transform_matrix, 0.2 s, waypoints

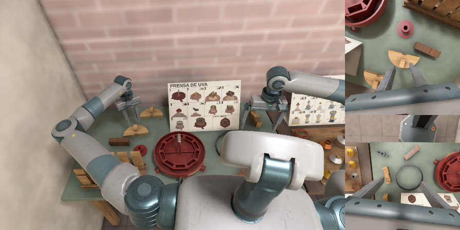R 499 -164 249, 0 0 -100, 0 100 0, 128. L 618 481 112, -1 0 -100, -59 81 0, 50. Base. Camera -113 122 925, 69 12 -71, 12 -99 -5
right matrix: -1.000 0.000 -0.001 0.499 0.000 1.000 0.000 -0.164 0.001 0.000 -1.000 0.249; gripper: 0.128
left matrix: -0.810 -0.586 -0.008 0.618 -0.586 0.810 -0.003 0.481 0.008 0.003 -1.000 0.112; gripper: 0.050
base: 0.000 0.000 0.000

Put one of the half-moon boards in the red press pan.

right matrix: -1.000 0.000 -0.001 0.500 0.000 1.000 0.001 -0.164 0.001 0.001 -1.000 0.249
left matrix: -0.958 -0.288 -0.009 0.618 -0.288 0.958 0.000 0.480 0.009 0.002 -1.000 0.090
